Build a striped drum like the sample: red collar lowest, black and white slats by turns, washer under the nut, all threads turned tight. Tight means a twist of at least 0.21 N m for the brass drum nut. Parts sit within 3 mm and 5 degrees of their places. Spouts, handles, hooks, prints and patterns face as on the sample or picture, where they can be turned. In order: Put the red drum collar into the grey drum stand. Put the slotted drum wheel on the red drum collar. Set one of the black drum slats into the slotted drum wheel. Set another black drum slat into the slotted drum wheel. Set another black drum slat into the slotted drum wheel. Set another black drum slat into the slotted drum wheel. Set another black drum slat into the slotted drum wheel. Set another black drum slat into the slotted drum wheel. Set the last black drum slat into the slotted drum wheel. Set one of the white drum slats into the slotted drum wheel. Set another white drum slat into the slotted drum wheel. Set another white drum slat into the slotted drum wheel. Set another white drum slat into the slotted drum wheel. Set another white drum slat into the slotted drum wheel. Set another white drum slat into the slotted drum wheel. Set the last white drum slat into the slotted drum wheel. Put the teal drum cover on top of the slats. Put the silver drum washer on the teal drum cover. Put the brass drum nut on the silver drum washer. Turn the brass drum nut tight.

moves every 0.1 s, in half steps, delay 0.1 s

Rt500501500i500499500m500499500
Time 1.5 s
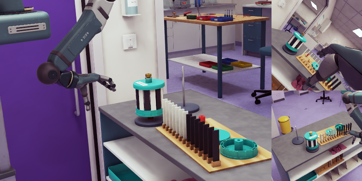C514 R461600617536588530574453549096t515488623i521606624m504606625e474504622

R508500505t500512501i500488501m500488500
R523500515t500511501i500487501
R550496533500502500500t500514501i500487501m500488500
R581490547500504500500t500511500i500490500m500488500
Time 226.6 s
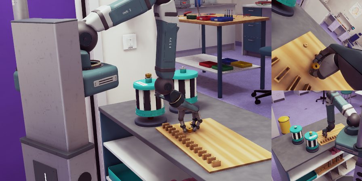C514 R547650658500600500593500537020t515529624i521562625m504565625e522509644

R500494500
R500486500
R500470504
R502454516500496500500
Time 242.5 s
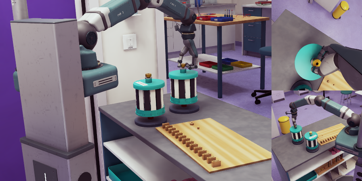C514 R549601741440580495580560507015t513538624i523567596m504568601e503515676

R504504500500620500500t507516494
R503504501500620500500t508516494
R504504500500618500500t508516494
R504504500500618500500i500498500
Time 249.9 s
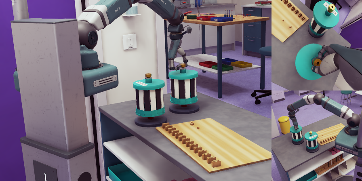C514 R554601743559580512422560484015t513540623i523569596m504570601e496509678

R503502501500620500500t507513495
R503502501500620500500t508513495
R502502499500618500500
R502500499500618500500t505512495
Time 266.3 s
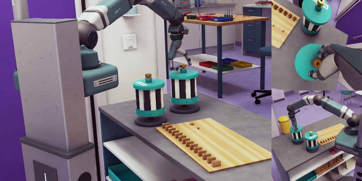C514 R554601743559580512422561485031t515523625i524569595m504569601e496508678

R506500500500432500500
R506500498500464500500
R506500498500486500500
hold
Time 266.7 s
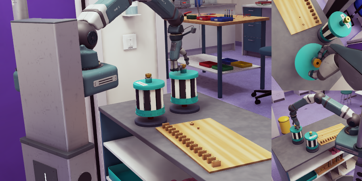C514 R553601744546580539439560448031t515523625i524569595m504569601e496506676

hold
Rt500509500
Rt500513499
Rt500514498
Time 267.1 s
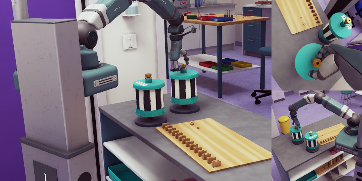C514 R553601744545580540440560447030t515524625i524569595m504569601e496505676

Rt501514497
Rt502514497
Rt502513497
Rt502514496i500499500
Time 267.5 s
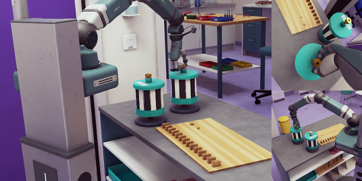C514 R553601744545580540440560447016t515538623i524569595m504570601e496505676

Rt502515495
Rt502515495
Rt503515495
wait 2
R507502495500548500500
R509502495500596500500
R507504495500618500500
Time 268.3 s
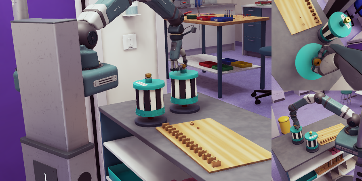C514 R553601744546580539439560449016t515540624i524570595m504571601e496506677

R507504495500622500500
R505504496500622500500
R505502496500620500500
R503502497500620500500t504514495
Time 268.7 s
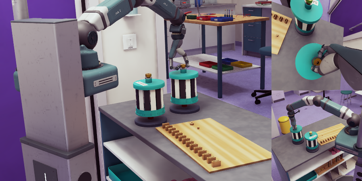C514 R555601742560580493421560509016t515540623i525571595m504571601e497513679

R503504497500620500500
R504504499500620500500
R504504499500620500500t501513495
R502502499500622500500t500513495
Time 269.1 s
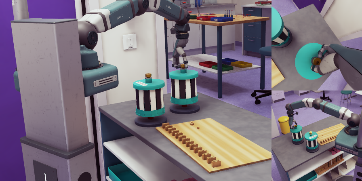C514 R554601739530580447461560569015t518541624i525571595m504569602e500521680

R502502499500622500500
R503502501500620500500
R503502503500620500500
R503502503502620499500
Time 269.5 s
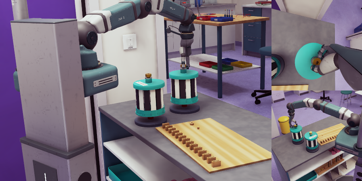C514 R552601739480580443526561575014t517541624i525570595m504569601e503523679

R505502502502622499500
R505502502500622500500t502514495
R506502504500620500500
R508502504500620500500
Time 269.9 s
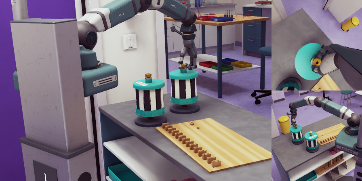C514 R549601740445580476573560531015t515539624i524569595m504569601e503516676

R508502504500622500500t504515495
R508502504500622500500
R507502502500620500500
R507502502500620500500
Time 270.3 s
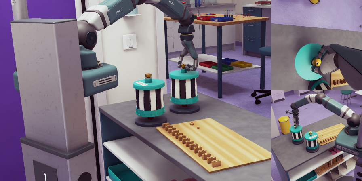C514 R549601742446580525573560466015t515539624i524569595m504569601e501508674

R507502502500620500500
R507502502500622500500t505515495m500499500
R508502499500622500500i500498500
R508504497499622503500t506514495
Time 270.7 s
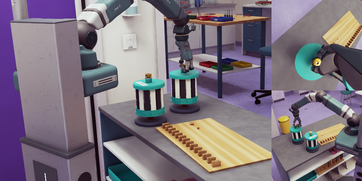C514 R550601744483580558524560424015t515539624i524569595m504569601e498503673

R507504495499614503500
R507504495500574500500m500498500
hold
R506502493
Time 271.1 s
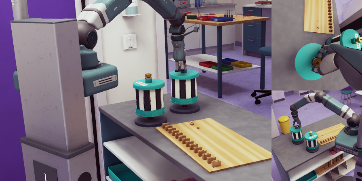C514 R552601744525580555467561427015t516539624i525569595m504569601e496503675

R506502493498502501500
hold
hold
Rt500496500i500499500m500499500
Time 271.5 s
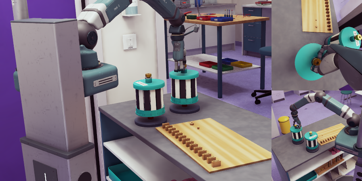C514 R552601744526580554465560428014t516539624i525569595m504568602e496503675

Rt502493500m500499500
Rt504494499i500501500m500501500
Rt506493499i500501500
Rt502491500
